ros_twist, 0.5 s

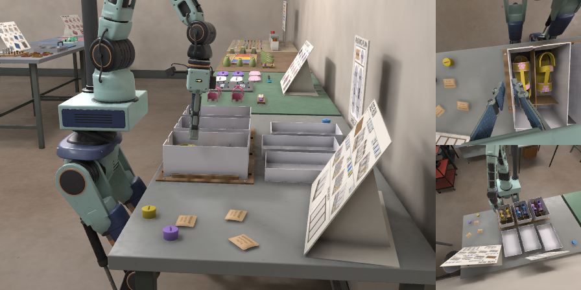R 306 -164 143, -8 -8 -99, -17 98 -7, 21. Base. Camera 489 -1553 524, -8 95 -29, 100 8 0

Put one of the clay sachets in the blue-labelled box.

twist: {linear: {x: 0.014, y: -0.241, z: -0.004}, angular: {x: -0.48, y: 0.50, z: 1.08}}
gripper: {position: 0.060}
cmd_vel: {linear: {x: 0.000, y: 0.000}, angular: {z: 0.000}}
